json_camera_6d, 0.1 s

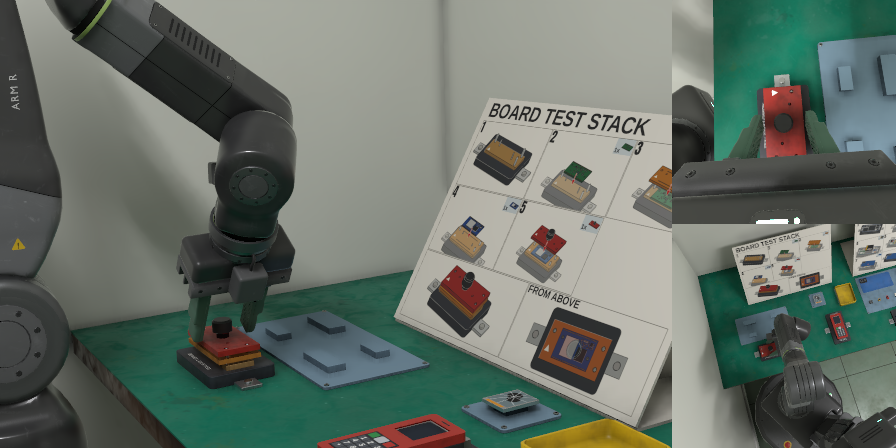R -124 109 1167, -21 75 63, 88 -13 45, 50. Camera 392, -4 -98 -20
{"arm": {"position": [-0.124, 0.109, 1.167], "rotation": [-0.417, -0.654, 0.631, 0.884, -0.131, 0.449], "gripper": 0.050}}

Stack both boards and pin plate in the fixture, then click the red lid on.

{"arm": {"position": [-0.123, 0.108, 1.166], "rotation": [-0.415, -0.655, 0.631, 0.885, -0.129, 0.448], "gripper": 0.050}}
